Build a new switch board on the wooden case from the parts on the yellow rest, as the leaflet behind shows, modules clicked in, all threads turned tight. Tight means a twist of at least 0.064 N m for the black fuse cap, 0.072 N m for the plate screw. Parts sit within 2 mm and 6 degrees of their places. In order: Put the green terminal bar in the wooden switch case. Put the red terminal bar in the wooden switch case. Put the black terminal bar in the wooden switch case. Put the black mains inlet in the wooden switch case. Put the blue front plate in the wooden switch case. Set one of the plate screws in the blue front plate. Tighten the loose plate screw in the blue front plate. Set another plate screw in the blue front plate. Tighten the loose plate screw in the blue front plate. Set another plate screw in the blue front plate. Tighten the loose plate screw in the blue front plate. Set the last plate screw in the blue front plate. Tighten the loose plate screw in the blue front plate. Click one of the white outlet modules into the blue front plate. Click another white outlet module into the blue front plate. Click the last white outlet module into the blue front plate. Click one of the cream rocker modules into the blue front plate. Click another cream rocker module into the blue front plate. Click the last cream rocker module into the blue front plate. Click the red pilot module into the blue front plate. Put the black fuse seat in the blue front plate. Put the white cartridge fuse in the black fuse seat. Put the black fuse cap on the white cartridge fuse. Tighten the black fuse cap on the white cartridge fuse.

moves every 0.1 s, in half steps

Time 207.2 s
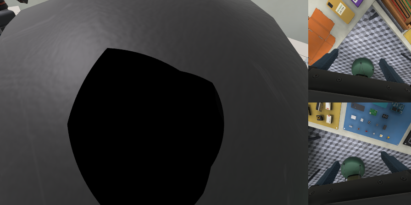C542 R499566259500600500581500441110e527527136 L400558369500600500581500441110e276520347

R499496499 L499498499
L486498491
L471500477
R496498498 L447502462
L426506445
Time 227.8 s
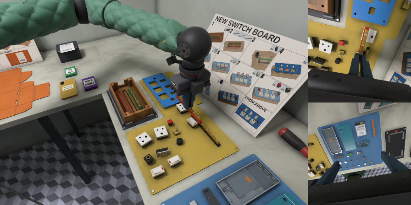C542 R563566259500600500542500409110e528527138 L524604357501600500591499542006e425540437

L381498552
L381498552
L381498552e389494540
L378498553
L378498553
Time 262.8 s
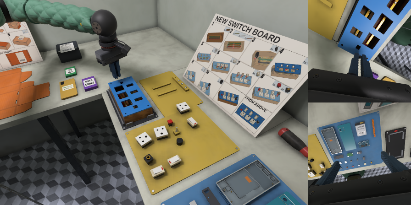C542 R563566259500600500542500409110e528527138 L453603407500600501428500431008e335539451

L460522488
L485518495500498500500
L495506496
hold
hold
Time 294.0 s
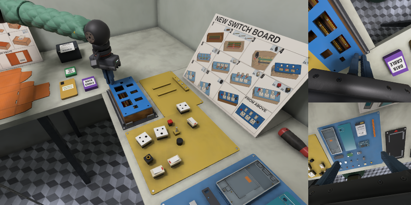C542 R563566259500600500542500409110e528527139 L447610406500600500410500543008e330539450

L496498499501612498500
L496498499501614498500
L496498499500614500500
L496498499499594502500
L496498499500564500500
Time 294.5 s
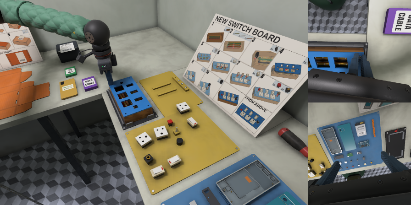C542 R563566259500600500542500409110e528527139 L447610406500600500484500599008e330540450

L496498499502544501500
L496498499502538501500
L496498501499538502500e514500503
L496498501499538502500
L496498501500550500500
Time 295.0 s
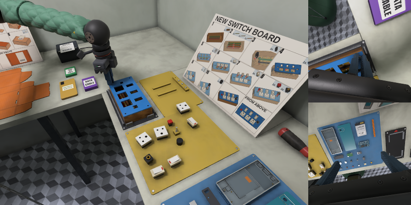C542 R563566259500600500542500409110e528527139 L447610406500600499521500598008e330539450

L496498499502578501500
L496498499502600501500
L496498501502610501500
L497498501500612500500e509496503
L497498501500612500500
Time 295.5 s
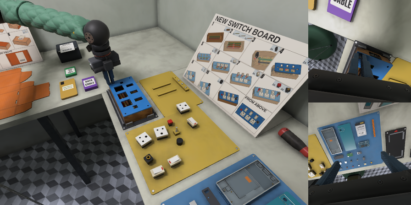C542 R563566259500600500542500409110e528527139 L447610405500600500588500548008e330539450

L498498499500606500500
L498498499502582501500
L499498497500480500500
hold
hold
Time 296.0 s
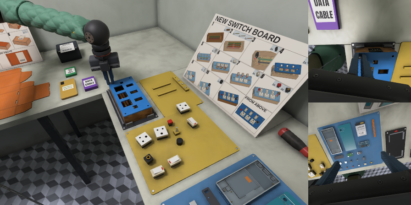C542 R563566259500600500542500409110e529527139 L447610406500600500598500518008e329539450

hold
hold
L499498497500544500500
L499498497502590501500
L499498497502614501500
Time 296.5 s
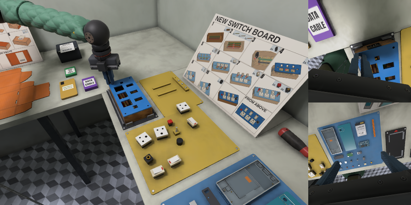C542 R563566259500600500542500409110e528527139 L447610406500600500598500480008e330539450

L498496499500612500500e514496503
L500496500500614500500
L500496500500614500500
L499496497502612501500
L499498497500612500500
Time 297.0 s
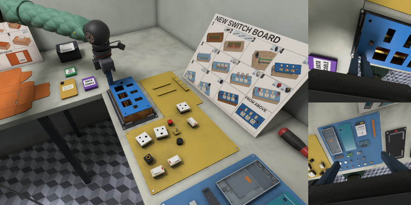C542 R563566259500600500542500409110e528528139 L447610406500600500535500406008e330539450

L499498497500614500500
L498498499500606500500
L498496499500568500500
L499496497500526500500
hold
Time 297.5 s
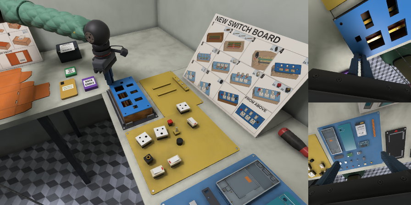C542 R563566259500600500542500409110e528528139 L447610406500600500475500403008e330539450

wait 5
L499496496
hold
hold
hold
L499496497500500500510
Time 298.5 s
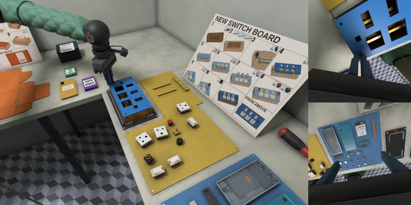C542 R563566259500600500542500409110e528528139 L447610405500600500475500403008e330539450

L499496497500500500506
hold
hold
L498498499500476500500
L498498499500432500500
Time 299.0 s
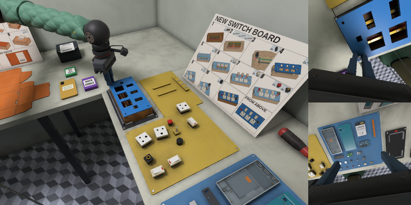C542 R563566259500600500542500409110e528528139 L447610405500600500481500402014e330539450

L498498499500398500500e512500502
L499496497502386501500
L501496498502384501500
L499498497500384500500
L498498499501384498500
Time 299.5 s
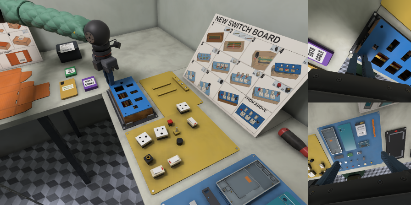C542 R563566259500600500542500409110e529528139 L447610405500600500570500429014e330539450

L499498497501382498500e512500502
L501496498500382500500
L500496500500384500500
L498498499500384500500
L499496497501384498500
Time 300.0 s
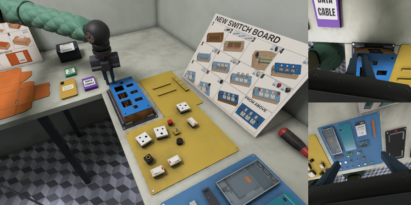C542 R563566259500600500542500409110e528528139 L447610405500600500594500535014e330539450

L499498497500384500500
L499496497500382500500e509502503
L499498497500384500500
L499496497501386498500
L499496497500384500500
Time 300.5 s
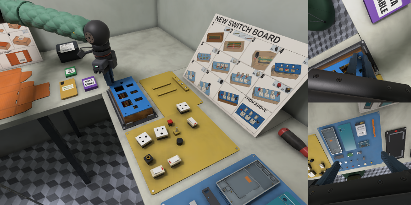C542 R563566259500600500542500409110e528527139 L447610405500600500517500599014e330539450

L498496499500384500500
L498498499500384500500e512502502
L499498497500414500500
L499496497500458500486
L499498497
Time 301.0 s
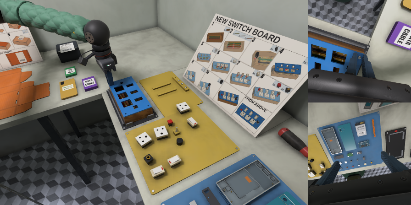C542 R563566259500600500542500409110e528527139 L447610405500600500449500586008e330539450

hold
hold
hold
L499498497500528500500
L499498497500570500500
L499498497501600498500
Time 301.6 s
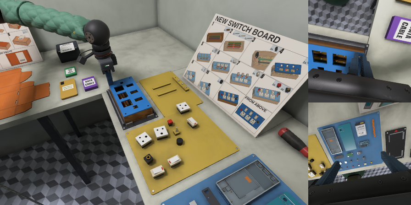C542 R563566259500600500542500409110e528527139 L447610405500600500469500595008e330540450

L501498498501612498500
L501498498500612500500e511500504
L499498497500612500500
L499498497500612500500
L499498497500614500500
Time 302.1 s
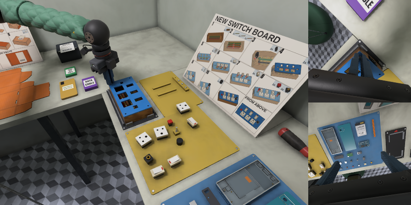C542 R563566259500600500542500409110e529527139 L447610405500600500563500578008e330539450

L499498497500614500500
L498498499500614500500e514498503
L498498499500612500500
L498498499500612500500
L499498497500612500500
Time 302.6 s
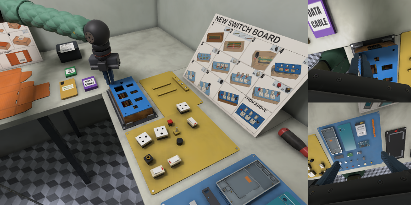C542 R563566259500600500542500409110e528528139 L447610405500600500599500488008e330539450

L499498497500612500500
L499498497500612500500
L498498499501612498500
L498498499501610498500e510498501
L498498499502610501500
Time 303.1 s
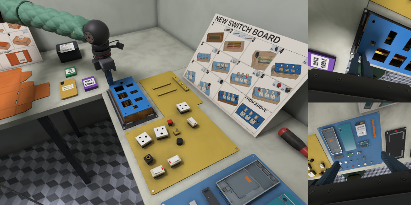C542 R563566259500600500542500409110e528527139 L447610405501600500543499410008e330539450

L501498498502610501500
L501498498500580500500
L499498497500536500500
hold
hold
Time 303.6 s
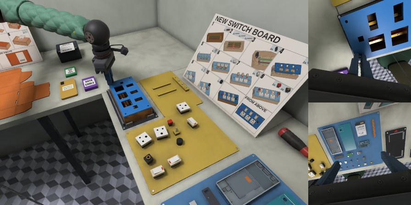C542 R563566259500600500542500409110e528527139 L447610405500600500489500401007e330539450

L499498497500514500500
L499498497500524500500
L499498497500520500500
hold
hold
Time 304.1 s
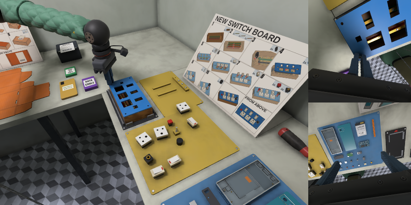C542 R563566259500600500542500409110e528527139 L447610405500600500478500403007e330539450

L499498497500500500510
L499498497500500500509
hold
hold
hold
hold
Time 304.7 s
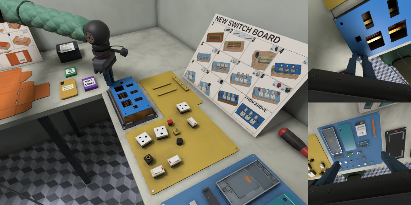C542 R563566259500600500542500409110e528527139 L447610405500600500477500403016e330539450

L506478500500498500500
L520460503500496500500
L559462508500488500500e569500513
L597476512500478500500
L625488518500472500500
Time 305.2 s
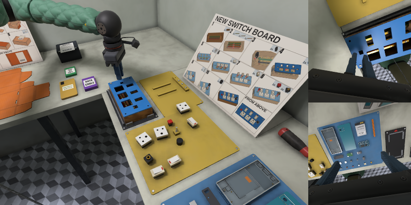C542 R563566259500600500542500409110e528527139 L462604408500600499488499401016e341539452

L631494520500470500500
L633496519503470499500
L631496518503470499500e634516498
L631494518501470498500e634510491
L631494520501470498500
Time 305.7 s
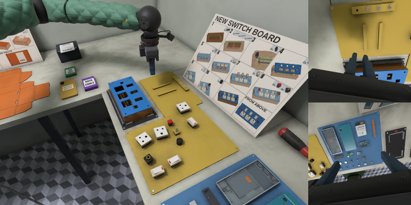C542 R563566259500600500542500409110e528527139 L493604413499600499513500401016e373543453

L629504519501470498500
L622512519503472499500
L599532515503478499500
L568548511501484498500
L535556508
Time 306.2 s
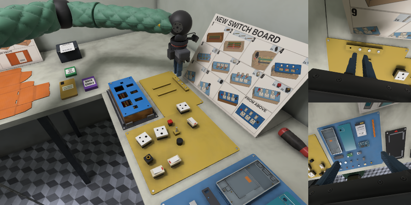C542 R564567259500600500542500409110e528527138 L522611417499600499535500406016e398547448

L511550504501496498500
L499530502
L497510501
hold
hold
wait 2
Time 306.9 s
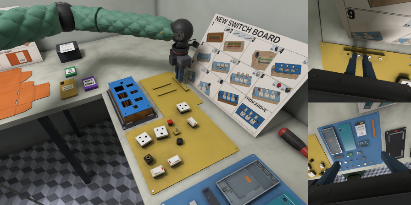C542 R563567259500600500542500409110e528527138 L523617417500600500535500406016e400551447

L495498502
hold
L497498501
hold
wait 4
L498500499
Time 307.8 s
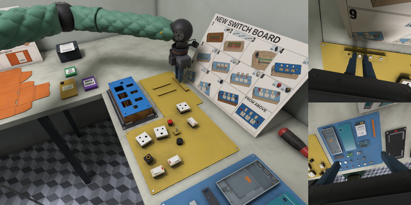C542 R563567259500600500542500409110e528527138 L523617418500600500535500406016e400551447

L498504499
L498506499
L498506499
L498504499
L498500499500500500484
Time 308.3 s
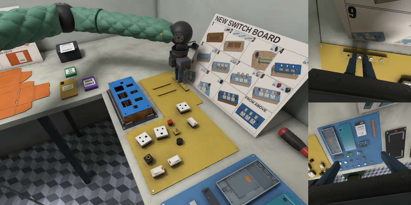C542 R563567259500600500542500409110e528527138 L523619418500600500535500406016e400551447

hold
hold
hold
L498494499
L498476499
L494454498500492500500
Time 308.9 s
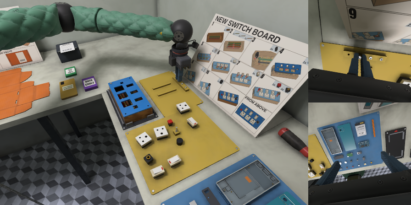C542 R563567259500600500542500409110e528527138 L523617418500600500536500407008e400551447

L485438499500466500500
L475438500500440500500e492476506
L467446497500420500500e483482507
L463460498500408500500
L463478498500404500500
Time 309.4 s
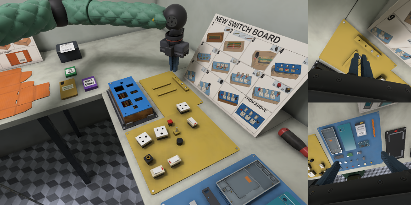C542 R563566259500600500542500409110e528527138 L516604417500600500584500446008e394546449

L463484498500404500500
L463490498500404500500
L463490498500402500500
L463492498500402500500e477502505
L463494498498406499500e480500504
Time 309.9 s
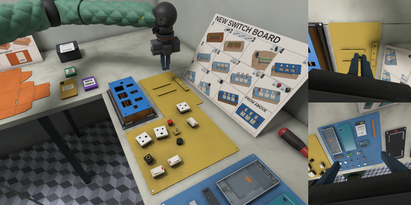C542 R563567259500600500542500409110e528527138 L507602417500600501596500528008e385546451

L463496498498404499500e480500504
L461498497500404500500
L463498498500404500500
L463498498500404500500
L463498498499404502500
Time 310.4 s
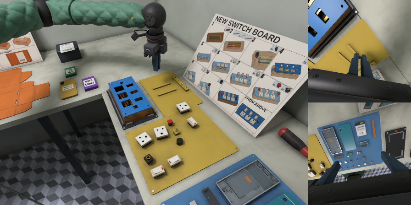C542 R563566259500600500542500409110e528528138 L498602417500600500548500588008e376546452

L463498496500406500500
L463496498500404500500e480498502
L463496496500402500500
L463496498500404500500
L463498498500402500500
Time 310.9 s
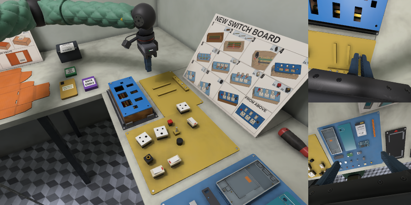C542 R563566259500600500542500409110e528527138 L488602416500600500457500590008e368546453

L463498498500404500500
L463498498500404500500
L463498496500404500500e481498500
L461498495500404500500e477496500
L463496496500404500500e477498500
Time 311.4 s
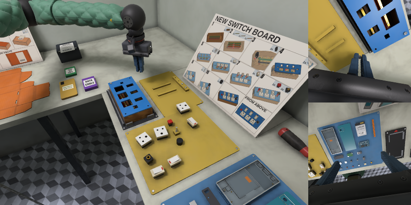C542 R563566259500600500542500409110e528527138 L480602416500600500406500535008e359545453

L463498498500402500500e479500499
L463500498499404502500
L463502496500406500500
L465504496500408500500
L467506497500414500500
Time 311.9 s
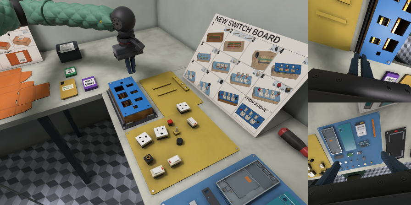C542 R563566259500600500542500409110e528527139 L470603415500600501413500451008e350545453

L475514498498438499500
L486522497500464500500
L494518498500484500500
hold
hold
